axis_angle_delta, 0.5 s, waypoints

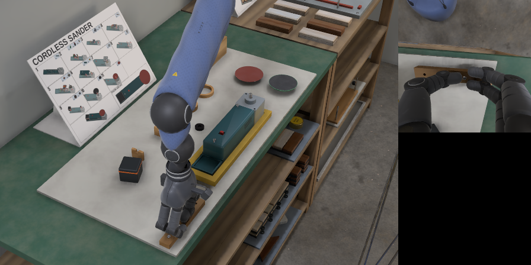R 682 190 33, 0 0 -100, 31 95 0, 9, tips 0 -17 159, 15 15 160, -15 15 160. Base. Camera 438 1167 1158, 15 -76 -63, -98 -19 0

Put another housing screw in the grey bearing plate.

position: -0.1 0.0 -0.5; rotation: -0.06 -0.26 0.96 0.6; gripper: 0.9; thumb: 0.0 0.0 0.0; index: 0.0 0.0 0.0; middle: 0.0 0.0 -0.1
base: 0.0 0.0 0.0
